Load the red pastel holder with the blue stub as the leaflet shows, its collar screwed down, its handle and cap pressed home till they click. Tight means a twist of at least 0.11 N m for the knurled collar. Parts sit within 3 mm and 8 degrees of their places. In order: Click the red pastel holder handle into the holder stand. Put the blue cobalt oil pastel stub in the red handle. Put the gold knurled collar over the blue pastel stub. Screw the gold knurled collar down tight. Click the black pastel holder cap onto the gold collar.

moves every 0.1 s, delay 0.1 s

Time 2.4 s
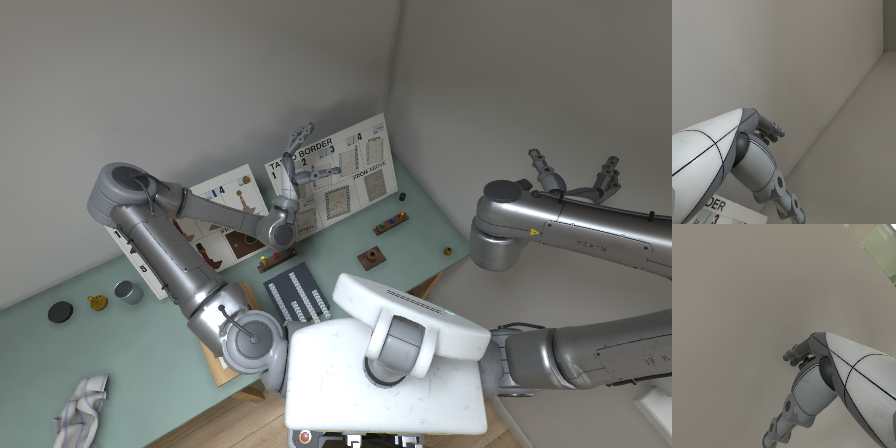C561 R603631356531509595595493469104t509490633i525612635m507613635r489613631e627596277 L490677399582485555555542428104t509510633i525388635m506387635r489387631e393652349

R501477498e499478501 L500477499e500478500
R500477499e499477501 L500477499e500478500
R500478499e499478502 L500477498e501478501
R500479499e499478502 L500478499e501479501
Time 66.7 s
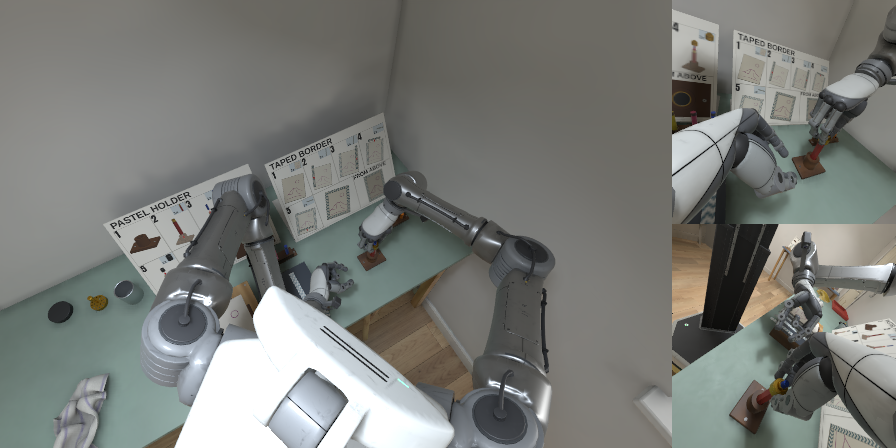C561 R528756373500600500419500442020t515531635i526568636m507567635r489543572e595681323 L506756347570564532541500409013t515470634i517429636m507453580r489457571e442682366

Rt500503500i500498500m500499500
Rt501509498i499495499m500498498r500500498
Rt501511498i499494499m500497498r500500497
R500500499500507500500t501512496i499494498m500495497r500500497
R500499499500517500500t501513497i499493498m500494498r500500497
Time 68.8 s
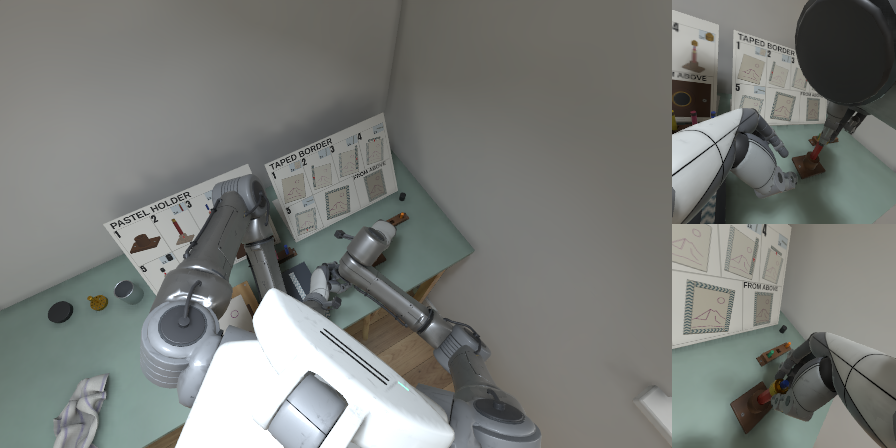C561 R528756372498600500561501579016t516532634i525566635m506563634r489547560e573729288 L506756347570564532541500409013t515470634i517429636m507453580r489457571e442682366

R499499500500518498500t501521493
R499499500t500521493 L500500499
Rt500521493
Rt500521493
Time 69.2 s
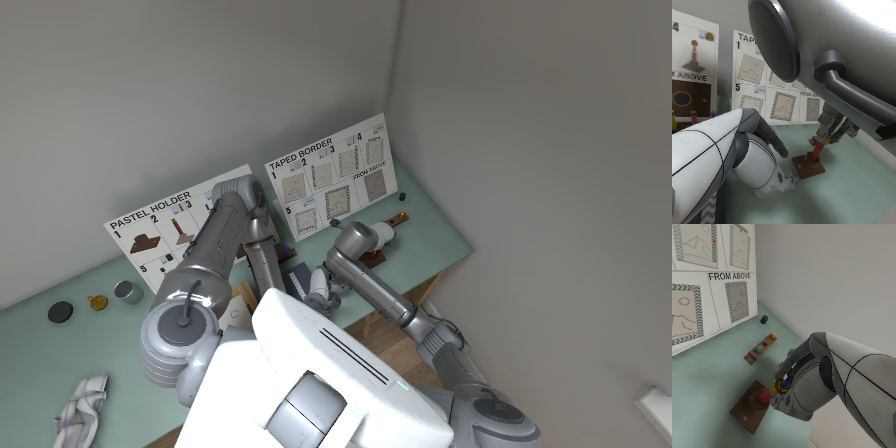C561 R528756372500600500577500564016t516533634i526566635m506564634r489547560e563729290 L506757347570564532541500409013t515470634i517429636m507453580r489457571e442682366

Rt500518495i499492498m500495498
R499499501t500508498i499497499m500498499
Rt500499500i500501500m500501500
hold
Ri500501500m500501500
Rt500500499i500501500m500501500
R499499499500499500500t500499500i500503500m500502500
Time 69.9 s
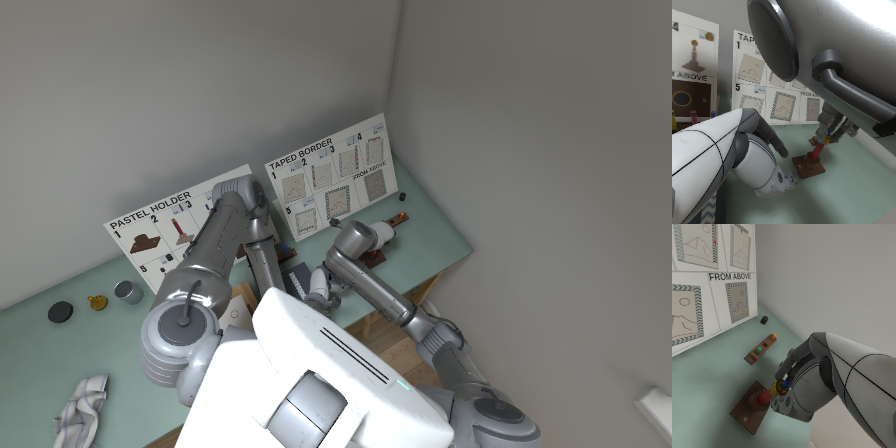C561 R528756372500600500577500564020t515530634i526567635m506565635r489547560e563729291 L506757347570564532541500409013t515470634i517429636m507453580r489457571e442682366

R500499499500492500500t499496500i500505500m500507500r500499502
R500499499500483500500i500505500m500509500r500498505
R501500499500469500500t500498500m501508500r500499506e538496495
R501499500500457501500m500503500r500499506
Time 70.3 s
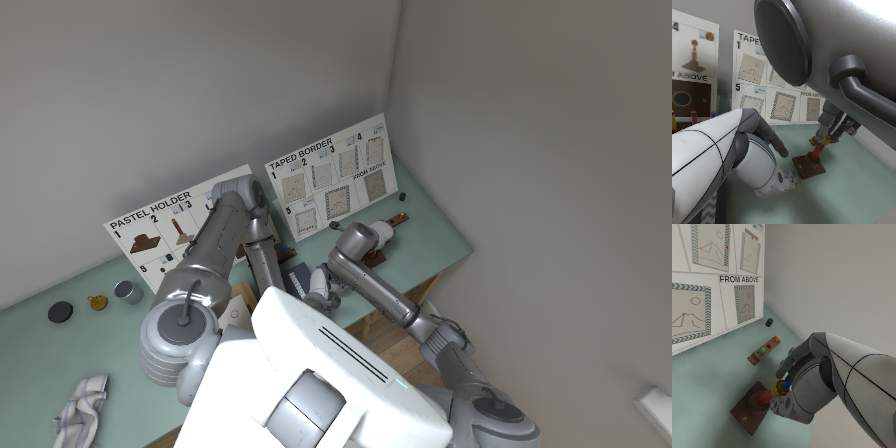C561 R528756373500600500569500572028t515527634i526572635m506572635r489546562e566729290 L506757347570564532541500409013t515470634i517429636m507453580r489457571e442682366

R501499499500449501500i500501500r500499506e563483494
R501498499500445501500
R501498499500442501500r500499503e565465502
R500498499500442502500
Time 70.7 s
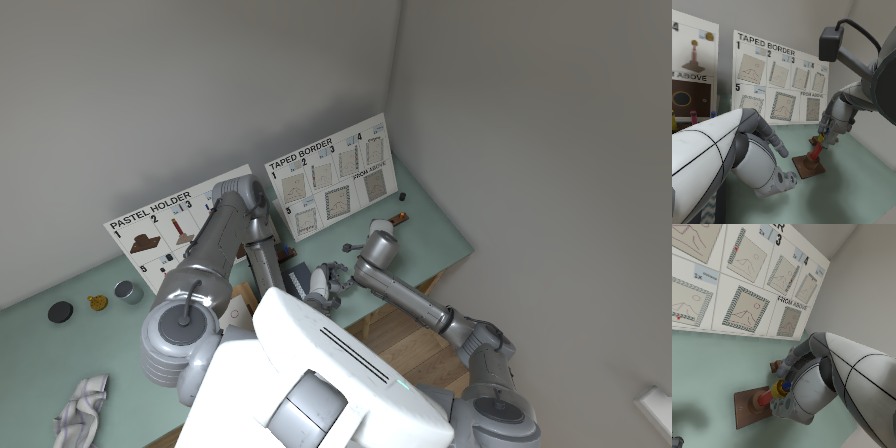C561 R528757373501600499509500600031t515527634i526574635m506575635r489544570e589723289 L506757347570564532541500409013t515470634i517429636m507453580r489457571e442682366

R500498499500442502500
R500498499500442502500
R501498500500444502500
R501497500499446502500
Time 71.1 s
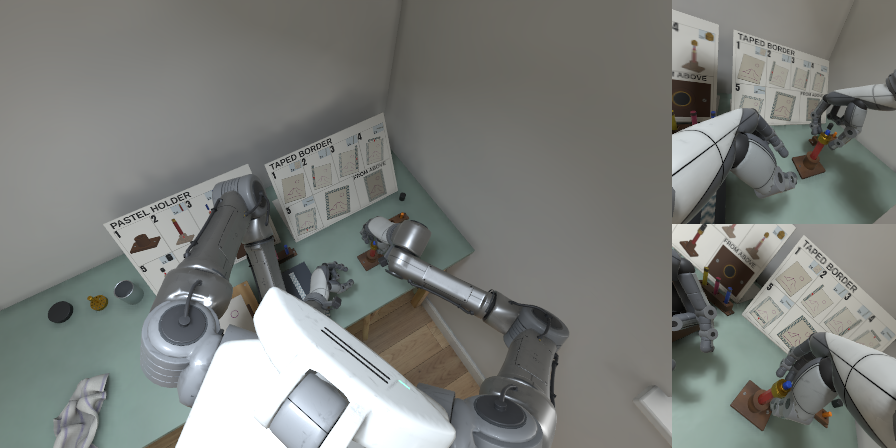C561 R527757372502600500433501574031t515527634i526574635m506575635r489544571e609703296 L506757347570564532541500409013t515470634i517429636m507453580r489457571e442682365

R501497501499448502500
R500496501499448501500
R499496500499448501500
R497496499499448501500
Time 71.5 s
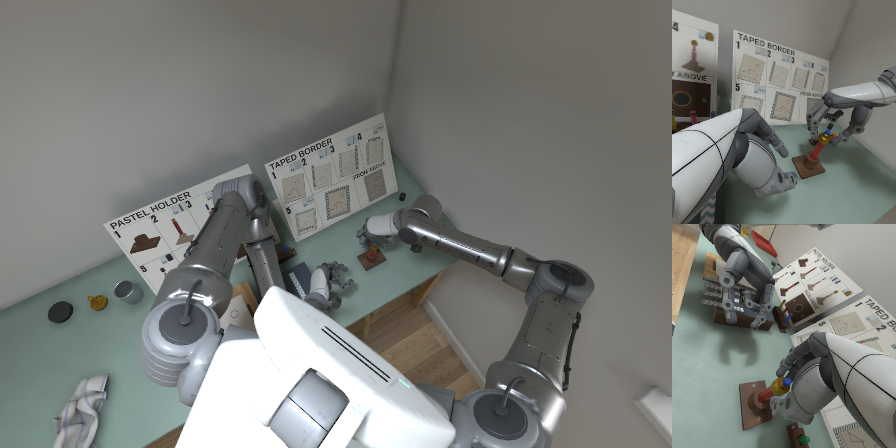C561 R528757373501600501402501517031t515527634i526574635m506575635r489544571e611681313 L506757347570564532541500409013t515470634i517429636m507453580r489457571e442682365

R497497499498453501500
R498497498498463500500
R499498499499476500500
hold
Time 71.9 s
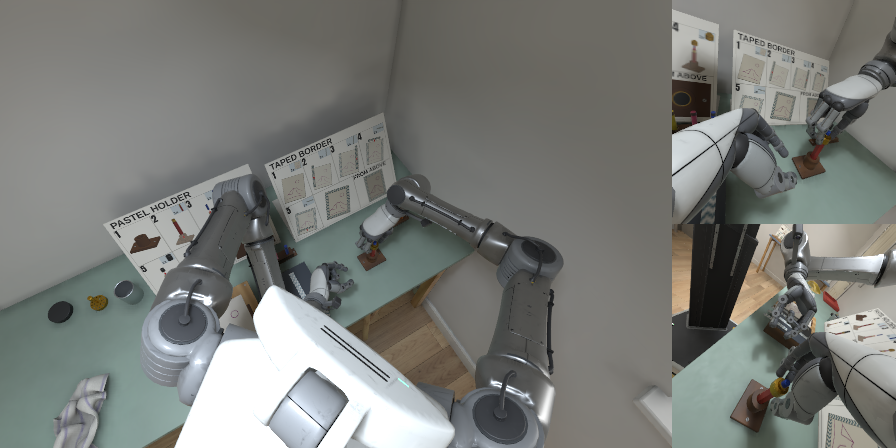C561 R528757373499600500415500447031t515527634i526574635m506575635r489544571e597679323 L506757347570564532541500409013t515470634i517429636m507453580r489457571e442682365

hold
R500498498500499499500
hold
hold
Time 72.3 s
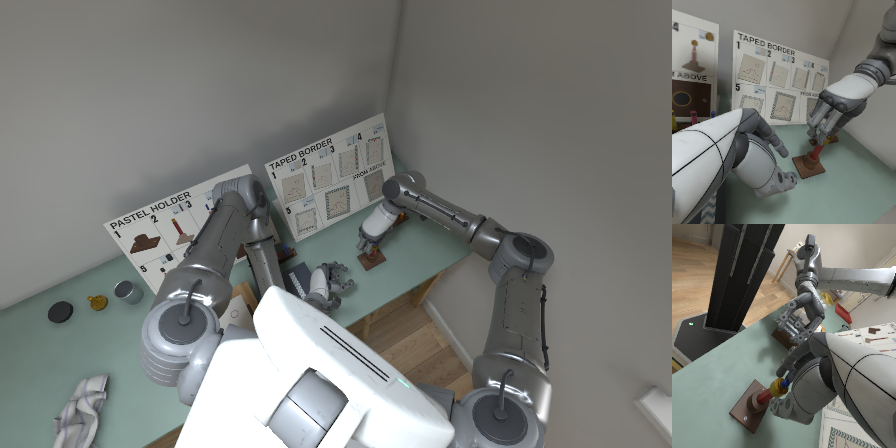C561 R528756373500600500421500439031t515527634i526574635m506575635r489544571e594679325 L506757347570564532541500409013t515470634i517429636m507453580r489457571e442682365

hold
hold
R501500499
hold
hold
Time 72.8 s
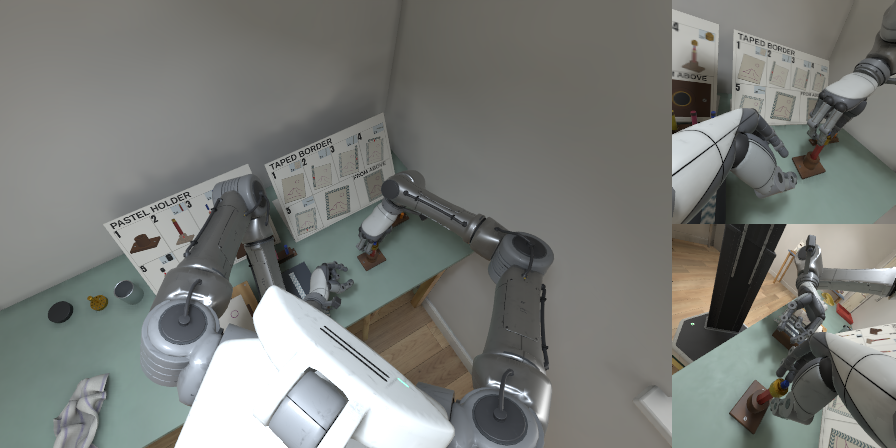C561 R528756373500600500421500438031t515527634i526574635m506575635r489544571e594679325 L506757347570564532541500409013t515470634i517429636m507453580r489457571e442682365

hold
Rt500503500i500498500m501498500
Rt501504500i500497500m501496500
Rt501504500i500497500
Rt501504500i500497500m500496500
Ri500496500m500496500
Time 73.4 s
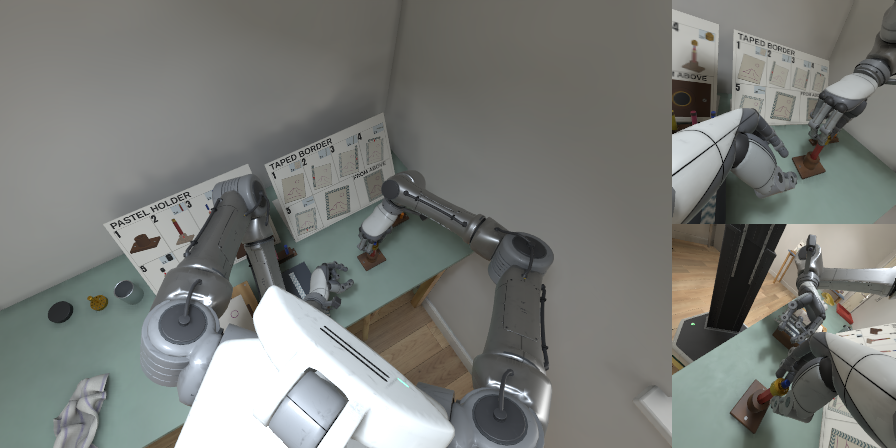C561 R528757373500600500421500438026t515530634i526572635m507572635r489544571e594679325 L506757347570564532541500409013t515470634i517429636m507453580r489457571e442682365

Rt500503500m500496500
Rt500498500i500496500m500496500
Ri500501500m500496500
Rt500503499i500499500m500499500
Rt501513497i499496499m499496498r500500498
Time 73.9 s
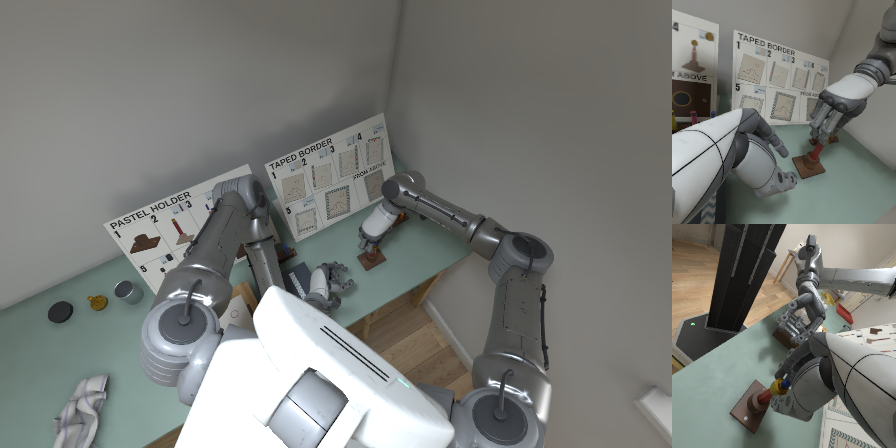C561 R528757373500600500421500438020t515531634i526568635m507567635r489544571e594679325 L506757347570564532541500409013t515470634i517429636m507453580r489457571e442682365

Rt502517496i499493498m499494497r500500497
Rt501512497i499494498m499495497r500500497
R500499498500504500500t501513497i499493498m500494498r500500497
R500499498500511500500t501513497r500500497
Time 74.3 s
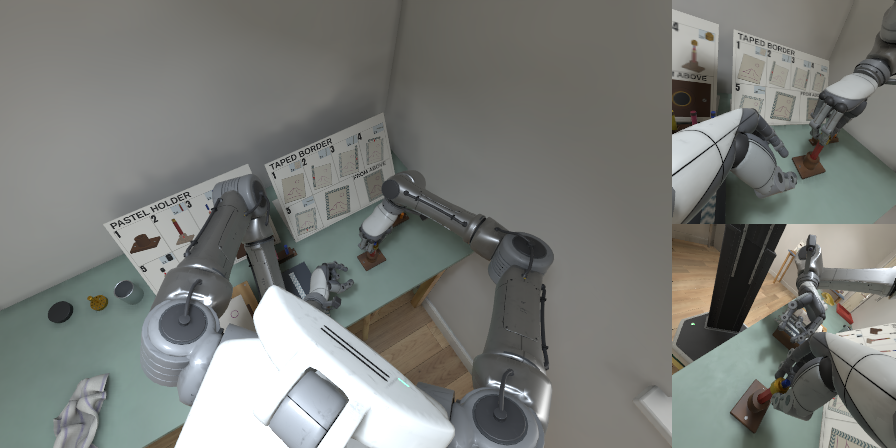C561 R528757373500600500421500438017t516534634i526568635m506566635r489544568e594679325 L506757347570564532541500409013t515470634i517429636m507453580r489457571e442682365

R500499499500522500500t501514496r500500497
R500499499500533500500t501516495i499493498m500493497r500500497
R501499499500543500500t501518494i498491497m500492496r500501497e533502477
R501500499501549500500t501519493r500501497
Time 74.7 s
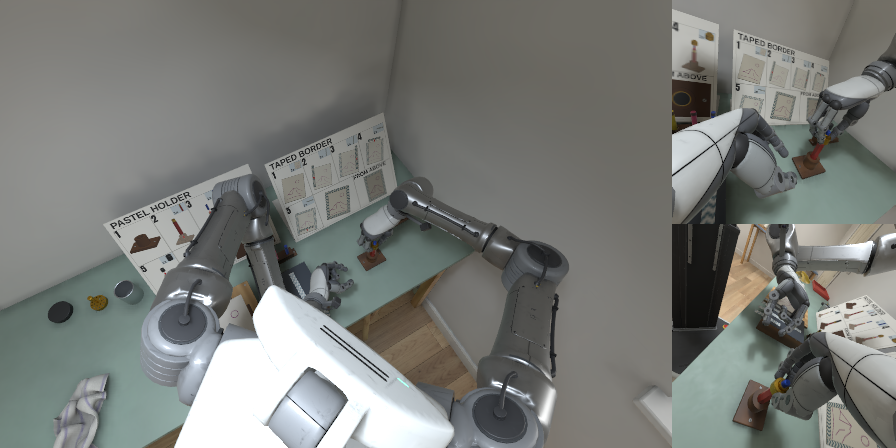C561 R528757373501600500405501470017t516534634i526567635m507566635r490544564e601680320 L506757347570564532541500409013t515470634i517429636m507453580r489457571e442682365

R501500499501551501500t501519494r500501497
R500499498501551502500t501518494i498490497
R499499498501550501500t501518494r500501498e511540463
R499500499501551501500t500518494r499502499
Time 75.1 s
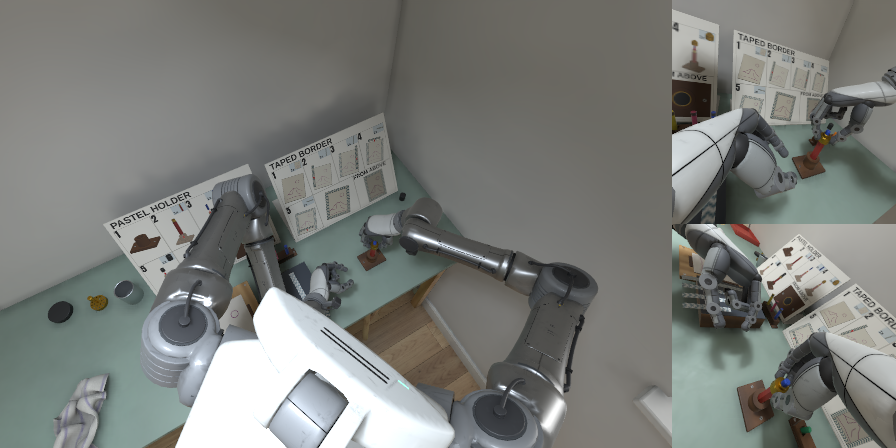C561 R528757373501600499405501531016t516534634i526568635m507566634r489545561e613682309 L506757347570564532541500409013t515470634i517429636m507453580r489457571e442682366

R499500499501552501500t500518494
R499499499502553500500t500519494m499492497
R499499500502553499500t500519494
R499500500501553499500t500519494
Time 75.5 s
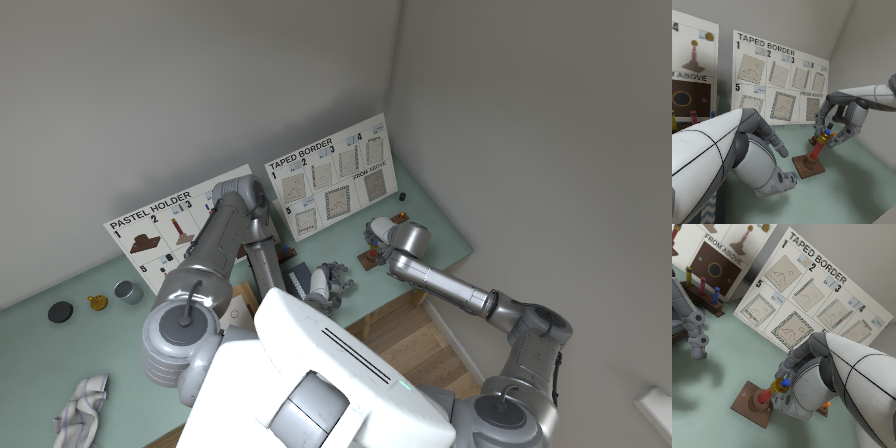C561 R528757372499600499450501586016t516534634i525567635m507566634r489547560e609705294 L506757347570564532541500409013t515470634i517429636m507453580r489457571e442682366

R499500500501553499500t500519494
R499500500501553499500t500520493e442532501
R500499500500552498500t500520493
R500499500500549498500t500520493
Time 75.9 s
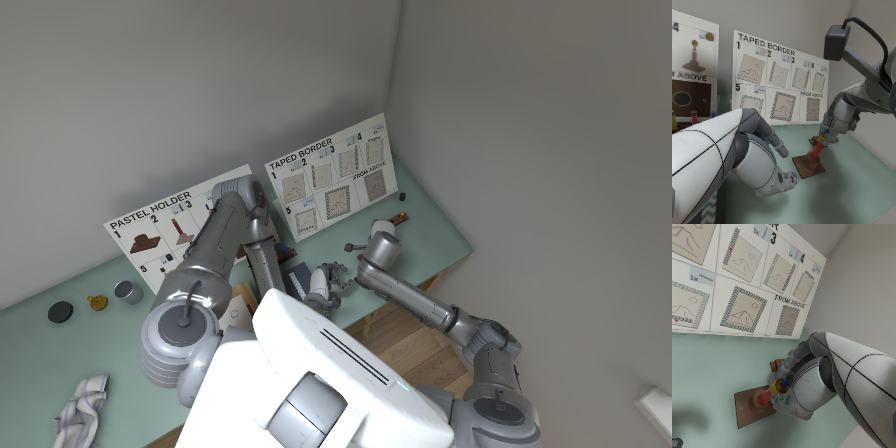C561 R528757372498600500530501595016t516533634i525567635m507565634r488547560e589723289 L506757347570564532541500409013t515470634i517429636m507453580r489457571e442682366

R500499500500543498500t500520493i499492497m500494497e447509509
R500499500500533498500t500521493
R500499500500522499500t500521493m500494498
R500499500500511499500t500521493
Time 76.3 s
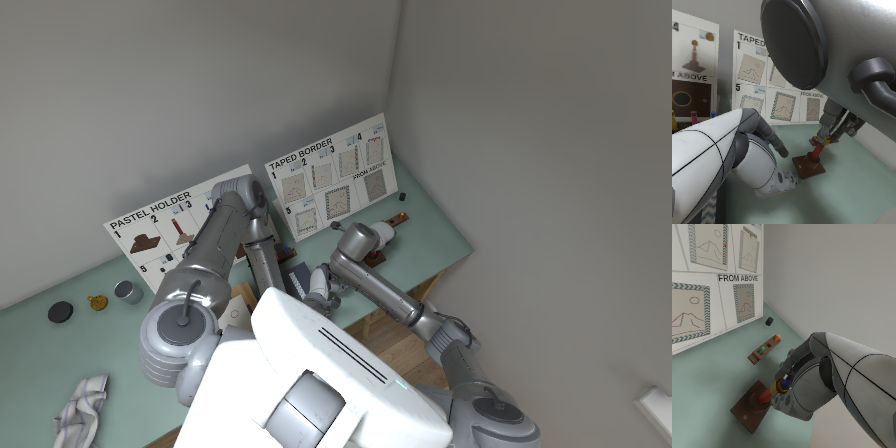C561 R528757372499600500575501566016t516533634i526566635m507565634r488547560e568728292 L506757347570564532541500409013t515470634i517429636m507453580r489457571e442682366

Rt500520493
Rt500520493
Rt500520493
Rt500512497i499495499m500496499
Rt500502500i500499500m500499500
Rt500499500i500501500m500501500
hold
Rt500500499i500501500m500501500
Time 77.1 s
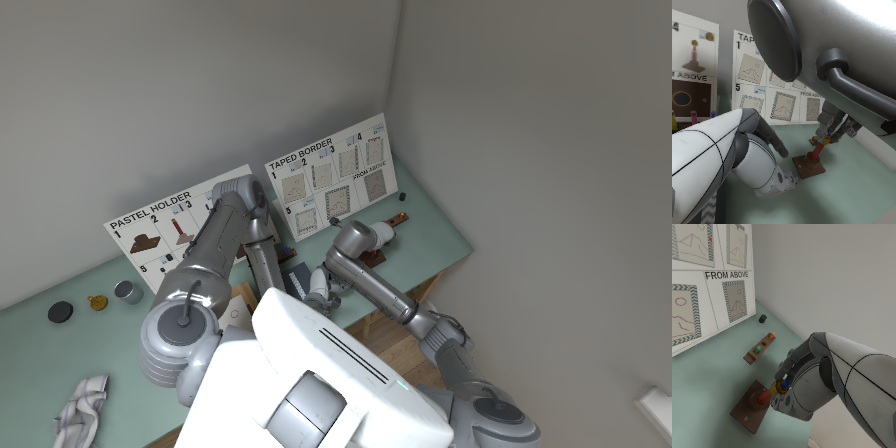C561 R528757372500600499579500562018t515532634i526567635m507565635r488547560e564728293 L506757347570564532541500409013t515470634i517429636m507453580r489457571e442682365

Ri500502500m500502500
R500499499501496500500t500497500i500505500m500505500
R500499499501488500500t499496500i500505500m500508500r500498504
R501499499500477500500m500506500r500499505e530496497
R502500499500463500500t500499500i500502500r500499506
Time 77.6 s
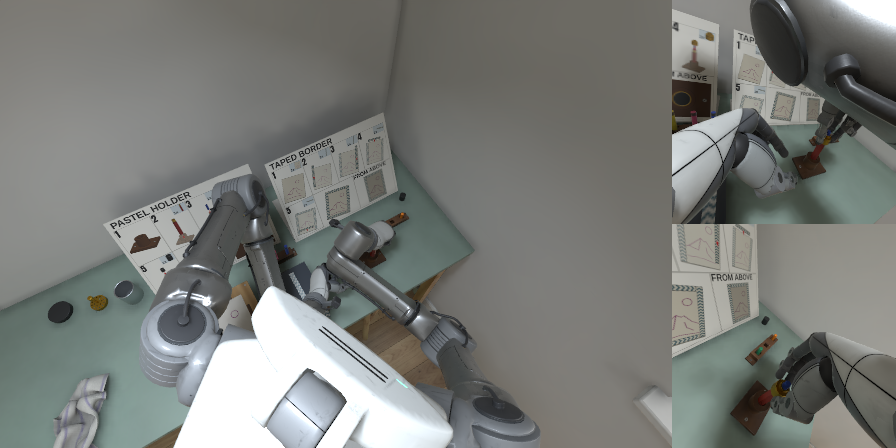C561 R528757373500600500574500567027t515528634i526571635m507571635r489546561e567728292 L506757347570564532541500409013t515470634i517429636m507453580r489457571e442682366

R502499499500452501500r501499506
R501499499500446501500i500501500r501499505e565477495
R500498499500443501500r501498504
R500498499500442501500
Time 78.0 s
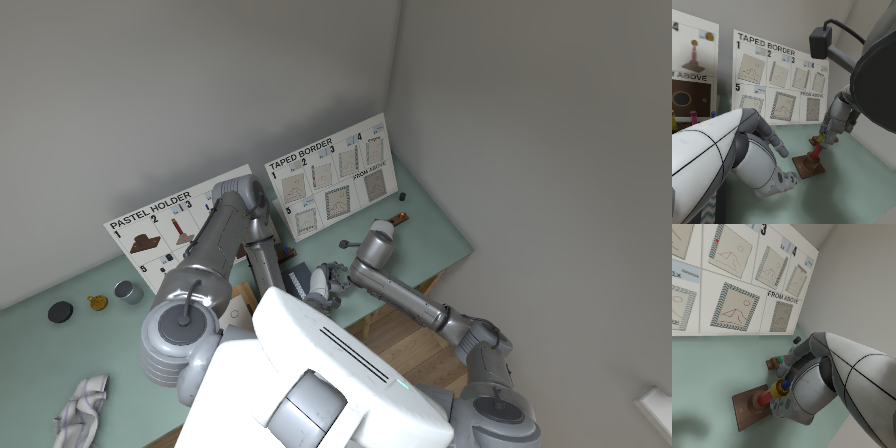C561 R528757373501600500522500598031t515527634i526573635m507574635r489544569e588722290 L506757347570564532541500409013t515470634i517429636m507453580r489457571e442682366

R500498499500442502500e555452512
R500498499500442502500
R501498499499443502500
R501497500499447502500
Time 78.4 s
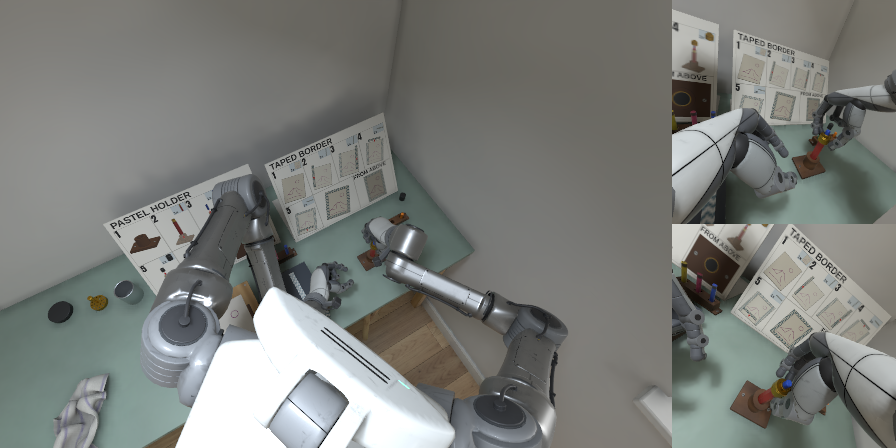C561 R528757372502600500443501582031t515527634i526574635m507574635r490543571e609704296 L506757347570564532541500409013t515470634i517429636m507453580r489457571e442682366

R501497501499450502500
R501497501499451502500e490449541
R500496501499451501500
R498496499499449501500
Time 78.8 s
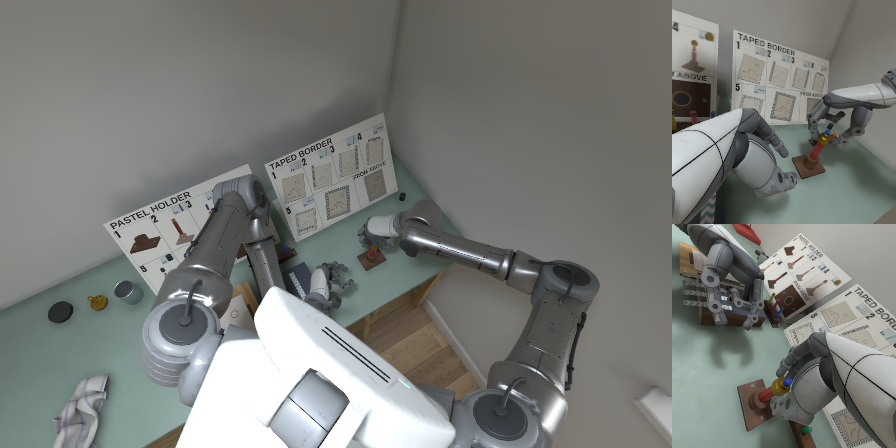C561 R529758373502600501403501523031t515527634i526574635m507574635r490543571e613679312 L506757347570564532541500409013t515470634i517429636m507453580r489457571e442682366

R497496498499449501500
R497497498499456501500
R498498499499467500500
R499498499499480500500
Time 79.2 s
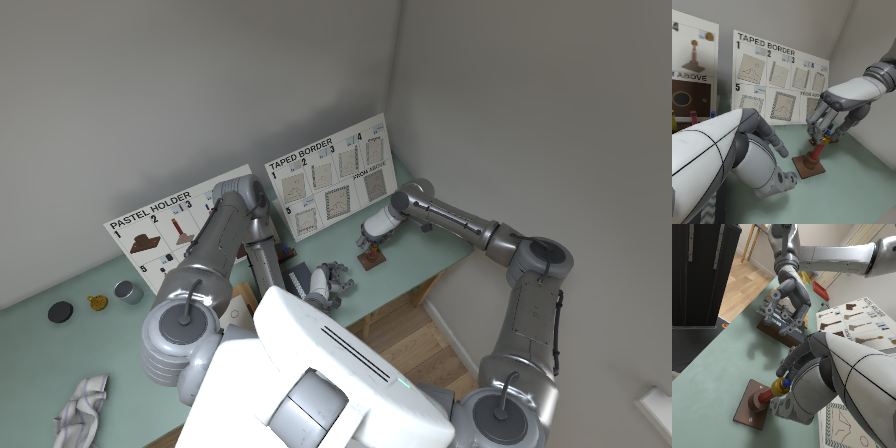C561 R528757372500600501407500462031t515527634i526574635m507574635r490543571e600677322 L506757347570564532541500409013t515470634i517429636m507453580r489457571e442682365

hold
R500499499499498499500
hold
hold
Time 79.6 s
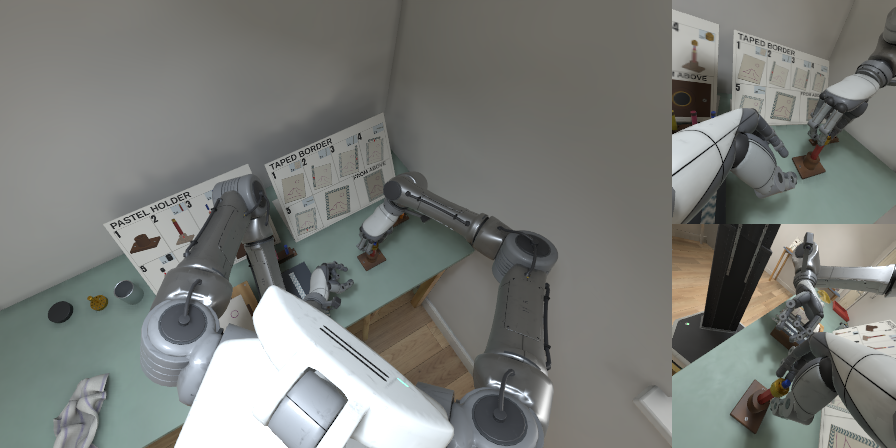C561 R528757373499600500419499441031t515527634i526574635m507574635r490543571e595677325 L506757347570564532541500409013t515470634i517429636m507453580r489457571e442682365

Ri500501500
Rt500503500i500498500m500497500
Rt501504500i500497500m500496500
Rm500496500
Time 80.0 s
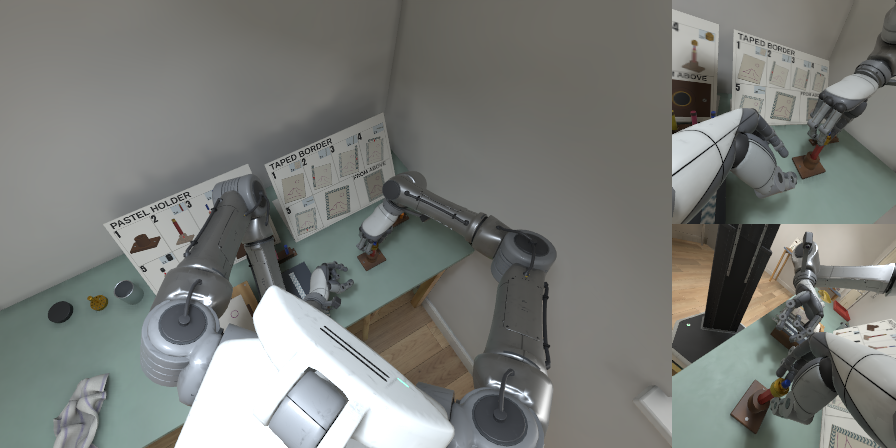C561 R528757373500600500419500441030t515527634i526574635m507574635r490543571e595677325 L506757347570564532541500409013t515470634i517429636m507453580r489457571e442682365

Rt500503500i500497500m500496500
Rt500503500i500497500m500496500
Rm500496500
Rt500498500i500497500m500496500
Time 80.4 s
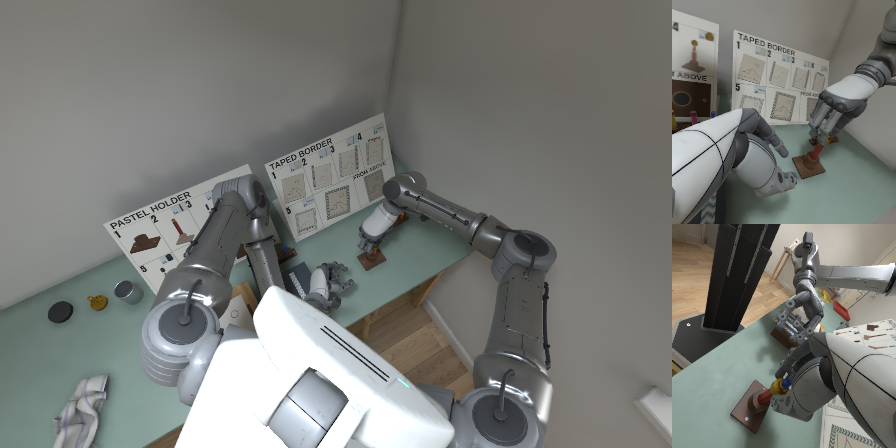C561 R528757373500600500419500441021t515532634i526569635m507568635r490543571e595677325 L506757347570564532541500409013t515470634i517429636m507453580r489457571e442682365

Ri500497500m500501500
Ri500496500m500501500
Rt500503500i499500500m500498500
Rt501511498i499497499m500494498r500501499
Rt502519495i498493497m499490496r500500497
Rt501514496i499494498m499493497
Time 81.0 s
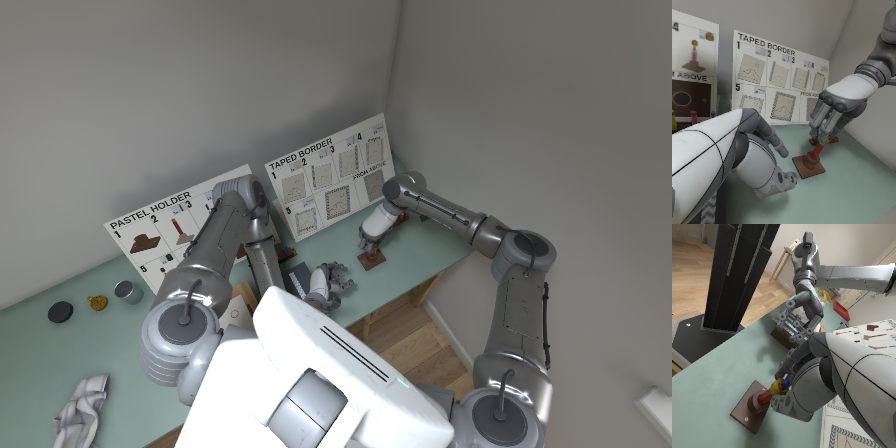C561 R528757373500600500419500441019t515532634i525568635m507566635r490543571e595677325 L506757347570564532541500409013t515470634i517429636m507453580r489457571e442682365

Rt501514496i499493498m499492497r500500497
R500499499500507500500t501514496m500492497r500500497
R500499499500516500500t501514496r500500497e513499493
R500499499501529500500t501515496i499493498r500500497
